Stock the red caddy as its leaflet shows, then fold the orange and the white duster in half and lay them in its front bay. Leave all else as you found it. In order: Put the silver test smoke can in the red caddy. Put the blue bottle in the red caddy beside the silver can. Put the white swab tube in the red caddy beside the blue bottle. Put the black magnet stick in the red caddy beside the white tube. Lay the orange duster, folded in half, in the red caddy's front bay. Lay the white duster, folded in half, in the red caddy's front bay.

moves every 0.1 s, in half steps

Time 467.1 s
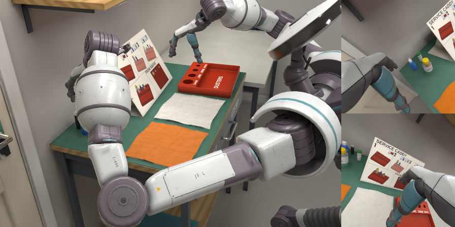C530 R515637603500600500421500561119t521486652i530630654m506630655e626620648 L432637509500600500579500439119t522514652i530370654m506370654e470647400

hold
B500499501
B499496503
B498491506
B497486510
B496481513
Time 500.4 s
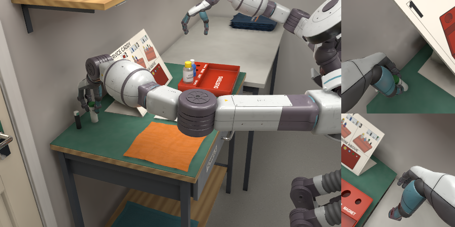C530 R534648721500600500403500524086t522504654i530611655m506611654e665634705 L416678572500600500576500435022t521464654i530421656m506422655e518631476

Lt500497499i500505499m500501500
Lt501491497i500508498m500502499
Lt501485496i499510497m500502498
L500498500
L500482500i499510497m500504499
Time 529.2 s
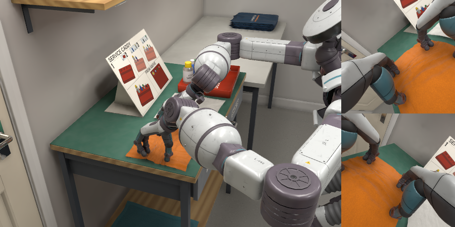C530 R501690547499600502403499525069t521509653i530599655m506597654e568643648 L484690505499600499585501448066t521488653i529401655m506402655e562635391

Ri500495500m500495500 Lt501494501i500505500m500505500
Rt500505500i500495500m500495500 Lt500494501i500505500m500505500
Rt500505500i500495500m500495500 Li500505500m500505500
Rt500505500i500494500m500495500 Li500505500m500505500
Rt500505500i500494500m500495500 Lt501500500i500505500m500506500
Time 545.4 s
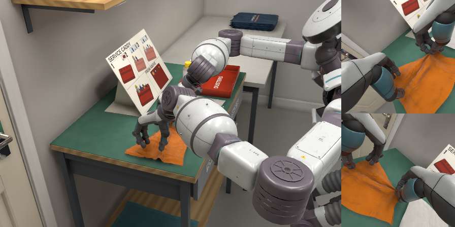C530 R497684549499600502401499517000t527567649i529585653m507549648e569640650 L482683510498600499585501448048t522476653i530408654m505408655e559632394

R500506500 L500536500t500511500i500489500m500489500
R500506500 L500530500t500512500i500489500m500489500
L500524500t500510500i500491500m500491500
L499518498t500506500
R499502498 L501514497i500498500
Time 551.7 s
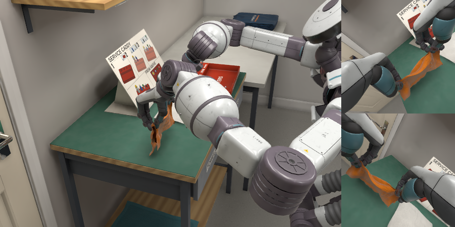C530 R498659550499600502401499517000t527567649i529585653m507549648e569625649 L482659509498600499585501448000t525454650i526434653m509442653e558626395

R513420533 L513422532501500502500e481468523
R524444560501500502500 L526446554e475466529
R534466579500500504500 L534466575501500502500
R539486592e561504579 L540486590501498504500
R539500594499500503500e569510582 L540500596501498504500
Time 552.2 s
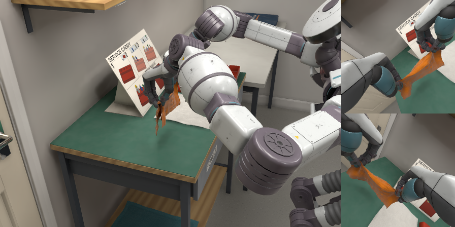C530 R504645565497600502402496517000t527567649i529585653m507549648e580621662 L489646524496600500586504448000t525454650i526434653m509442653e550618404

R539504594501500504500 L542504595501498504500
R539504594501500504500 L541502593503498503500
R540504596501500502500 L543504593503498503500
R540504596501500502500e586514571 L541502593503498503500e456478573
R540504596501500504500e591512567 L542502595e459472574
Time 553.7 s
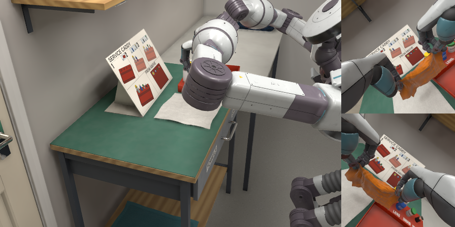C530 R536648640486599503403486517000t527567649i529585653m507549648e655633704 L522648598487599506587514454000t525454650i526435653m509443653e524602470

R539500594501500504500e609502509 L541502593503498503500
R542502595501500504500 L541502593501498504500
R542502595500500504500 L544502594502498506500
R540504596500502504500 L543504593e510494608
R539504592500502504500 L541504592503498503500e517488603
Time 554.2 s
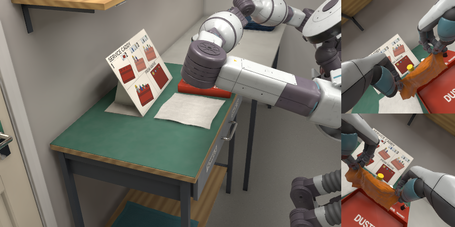C530 R546648662483598503403482517000t527567649i529585653m507549648e682634704 L532648620484598507588518455000t525454650i526435653m509443653e524600498

R535504583500500504500 L537502582503498503500e518490590
R530502570501500504500 L532502569503500503500e517498575
R522500549 L522502549503500503500e514496552
R513500532501500502500 L513502532e510500535
R505500513 L505500513
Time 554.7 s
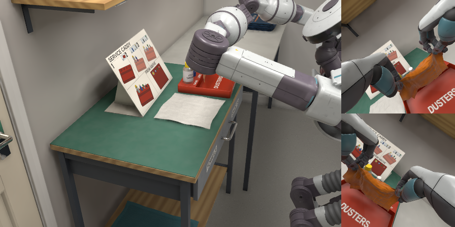C530 R553649681480598504404479518000t527567649i529585653m507549648e697634702 L540649639482598509588520456000t525454650i526435652m509443653e528598515

hold
hold
hold
hold
hold
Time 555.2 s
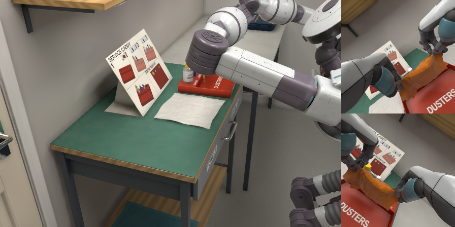C530 R554649681479598504404479518000t527567649i529585653m507549648e697634702 L540649640482598509588521456000t525454650i526435652m509443653e528598516

hold
R500500500 L500500500
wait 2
R493514503 L494514502
R487528505501500502500 L487528505501500502500
R485544506 L483542507501500504500
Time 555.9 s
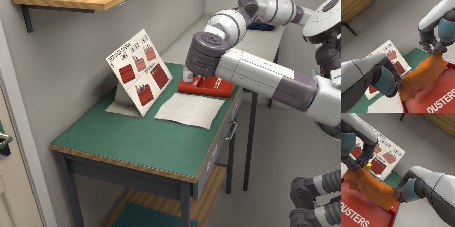C530 R552653682479598504404478517000t527567649i529585653m507549648e697634702 L539653640481598510587521457000t525454650i526435652m509443653e528600516

R489548504500500504500 L487548505502500506500e496520506
R500552500500500506500 L500554500502500506500e497520508
R513550495501500508500 L513552495502500506500e497520508
R523546493501500508500 L523546493502500506500e497518508
R529544491500500506500 L529542491502500506500e497518508
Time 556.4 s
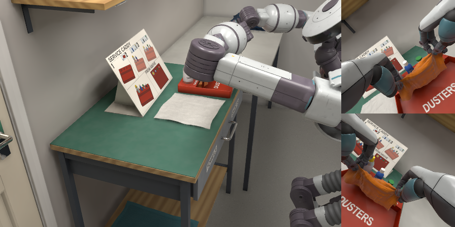C530 R554666681474596505405473517000t527567649i529585653m507549648e704634700 L541666640476596512586526457000t525454650i526435652m509443653e527606517

R530542490502500506500 L530540490502500506500e497518510
R530542490501500504500 L530542490501500504500e498518512
R530538490500500504500e542496486 L530540490501500504500e501514514
R532540489500500504500 L530540490502500506500
R532540489500500504500 L532540489
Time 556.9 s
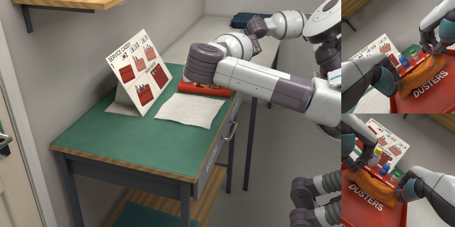C530 R562676679469595506407469517000t527567649i529585653m507549648e715633696 L548676637472595514585531457000t525454650i526435652m509443653e526610521

R531536492500500504500 L530536490501500504500
R530538490500500504500 L532538489501500504500
R530534490501500504500 L530536490501500504500e505512519
R529528491 L529528491e505508517
R523518493 L523518493
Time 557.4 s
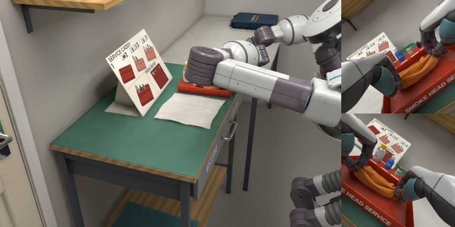C530 R570685676467594506408466517000t527567648i529585653m507549648e724631692 L556684634470594515584534458000t525454650i526435652m508443653e527614525

R513510495 L513510495
hold
hold
hold
hold
hold
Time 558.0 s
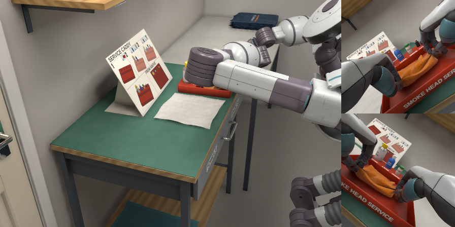C530 R571685676467594506407466517000t527567648i529585653m507549648e725631691 L557685634470594515584534458000t525454650i526435652m508443653e527615526

L498484501t500476490i502517492m499507495
L493468503499500498500t499489497i502506497m498496499e498480490
L483456511498502494500t497505502i502491501m498482501e500476485
L472458522498504494500t496512503i502485502m498478502e500476485
L459474533498504494500t496515503i503484502m498481501e498492490
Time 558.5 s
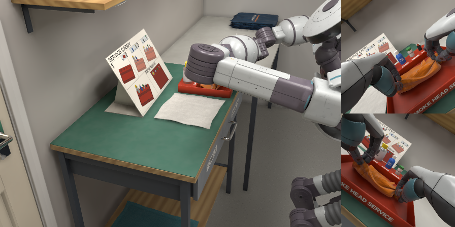C530 R571685676467594506407466517000t527567648i529585653m507549648e725631691 L554678636472595514584531456010t523457652i528427653m507428654e527611523

L452490541498504494500t499509501i502491501e499502496
L453498540499504496500t500502500i501498500m500497500e497508499
L465500531499504498500i500501500e498508501
L481500518e501500502
L493500505
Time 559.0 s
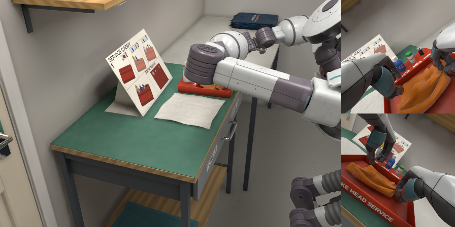C530 R570685676467594506407466517000t527567648i529585653m507549648e725631691 L545676645476596513584527453026t522466653i530418654m506418654e527612524

hold
hold
hold
L501512497t500499500i500501500m500501500
L502522493t500495500i500505500m500505500
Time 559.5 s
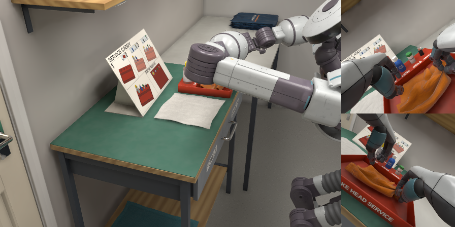C530 R571685676467594506407466517000t527567648i529585653m507549648e725631691 L544677644476596513584528453026t522465653i530419655m506419654e527612523

L500530489
L499532487t500496500i500505500m500505500
L501530491t499500500i500501500m499500500
L500526496t500492498i500505498m500502499
L499520498t500499500i500501500m500501500e497508499
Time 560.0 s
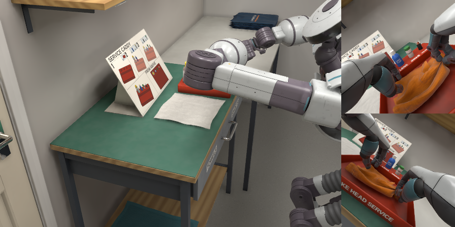C530 R571685676467594506407466517000t527567648i529585653m507549648e725631691 L545685642476596513584528453014t521460653i530425654m505424654e526617522

L499518498t500498500i500501500m500501500e501502504
L500516500t501491497i500506498m500503499
L501510502t500501500i500500501m500501500
L500512500t500497500i500501500m500501500
Lt501493498i500504499m500502499
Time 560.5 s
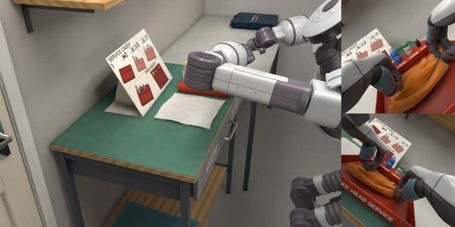C530 R571685676467594506407466517000t527567648i529585653m507549648e725631691 L545688642476596513584528453008t522455652i530428654m506426654e526618523

Lt500503501i500498500m500500501
Lm500499501
hold
L500502500
L500504500t499503501m500499500
Lt499504501
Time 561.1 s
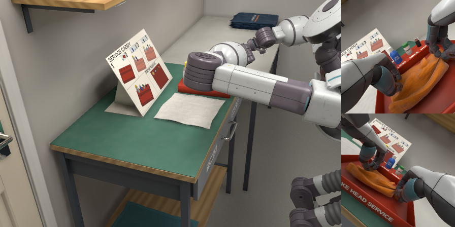C530 R571685676467594506407466517000t527567648i529585653m507549648e725631691 L545688642476596513584528453009t522456652i530426654m506426654e526618523

hold
Lt499505501
hold
L499504498t499506502m500499501
L506504493
L510504487t499507502m500498501
L514504481m500499500
L517504478t499508502m500500499
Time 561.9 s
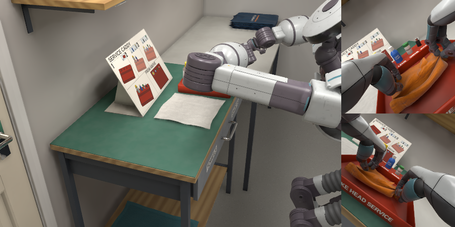C530 R571685676467594506407466517000t527567648i529585653m507549648e725631691 L546688640476596513584528454010t522456653i530426654m506425655e525619522

L517504478t498509501
L517504478m500501500e500494494
L517504478t498509501
L520504479t498508502
L520506479
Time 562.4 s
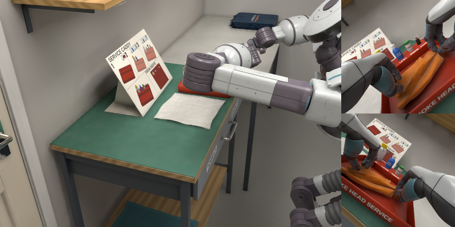C530 R571685676467594506407466517000t527567648i529585653m507549648e725630691 L550688635475596514584528454012t522459653i530426654m506426655e525618520

L516500481
L509484486
L505464491e501474491
L502446499t499501500e505462491
L503438501t500495499e505462491
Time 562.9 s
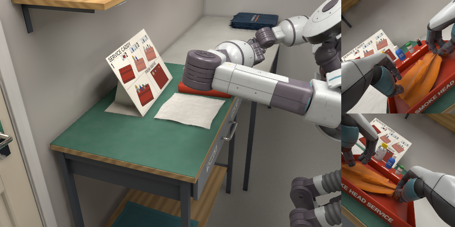C530 R571686676467594506407466517000t527567648i529585653m507549648e725631691 L552682632476596513584528453018t520465655i530426654m506426655e525614518

R500498500501500502500 L501444502t501494499e506466493
L502462499
L500480500
hold
hold
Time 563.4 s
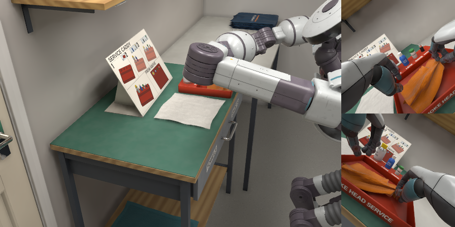C530 R571685676466594506408466517000t527567648i529585653m507549648e726631691 L553673632476596513584528453012t521459654i530426654m506426655e526609516

L500500500
L500500500499500498500t500501500i500499501m500498500
L503502501498498494500t500504500i500495501m500495500
L506506504496498491500t500508500i500492500m500492500
L509510507492496486500t500509500i500491500m500491500
